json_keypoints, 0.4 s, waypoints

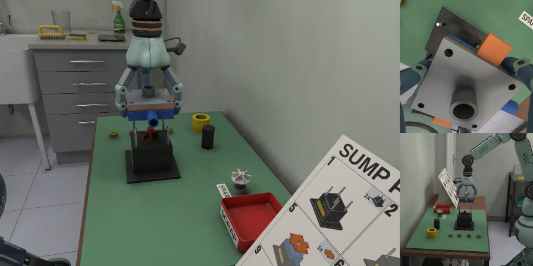R 392 1 198, 0 1 -100, 0 -100 -1, 103, tips 0 -56 147, 53 29 147, -53 29 147. Base. Camera 331 -611 435, 26 86 -45, 96 -26 6
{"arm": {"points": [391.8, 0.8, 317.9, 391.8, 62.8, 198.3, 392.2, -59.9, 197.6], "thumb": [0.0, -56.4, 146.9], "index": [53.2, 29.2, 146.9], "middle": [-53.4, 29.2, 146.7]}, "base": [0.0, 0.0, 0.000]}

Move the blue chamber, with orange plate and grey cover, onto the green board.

{"arm": {"points": [375.3, -88.6, 288.4, 375.1, -34.3, 168.6, 375.3, -142.4, 168.3], "thumb": [0.0, -46.5, 146.5], "index": [34.6, 20.7, 146.1], "middle": [-34.4, 20.2, 146.7]}}
